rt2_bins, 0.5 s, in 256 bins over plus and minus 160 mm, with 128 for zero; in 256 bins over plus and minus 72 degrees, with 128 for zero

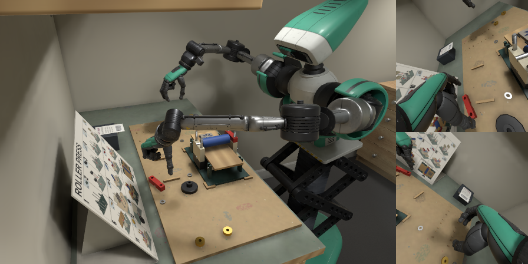R 527 -312 984, -1 0 -100, 100 0 -1, 44, tips 15 17 125, 23 76 125, 6 76 125, -10 40 66, -21 39 60. L 676 28 892, -1 0 -100, -33 94 1, 61, tips 15 5 124, 15 -99 126, 6 -43 74, -10 -40 66, -21 -39 59. Base. Camera 831 767 1415, -32 -82 -47, -93 36 1

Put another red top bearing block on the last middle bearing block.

0 128 128 128 128 128 128 138 128 128 128 128 128 128 128 128 128 128 128 128 128 128 128 139 131 103 128 128 130 94 128 128 128 128 128 128 128 128 128 128 128 128 128 128 128 128 128 128
